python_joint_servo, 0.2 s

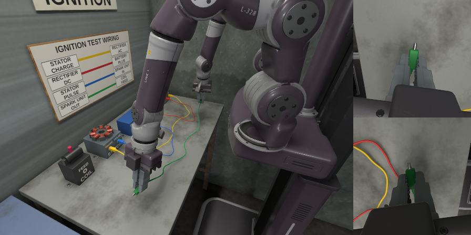R joints 5 3 59 104 -54 17 125, 336 -266 92, 5 -24 -97, -98 -21 0, 12. L joints 21 7 56 100 -52 15 106, 341 346 95, 5 24 -97, 98 -22 -1, 12. Torso joints 757. Base. Camera 118 619 535, 32 -79 -53, -92 -39 1
right.servo_j([0.089, 0.055, 1.027, 1.810, -0.947, 0.291, 2.188])
right.gripper.move(0.012)
left.servo_j([0.365, 0.120, 0.973, 1.746, -0.900, 0.267, 1.854])
left.gripper.move(0.012)
torso.move(0.757)
base.move(0.000, 0.000, 0.000)

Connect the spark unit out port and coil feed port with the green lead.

right.servo_j([0.015, 0.150, 0.852, 1.890, -0.836, 0.253, 2.001])
right.gripper.move(0.000)
left.servo_j([0.392, 0.239, 0.779, 1.822, -0.822, 0.219, 1.599])
left.gripper.move(0.000)
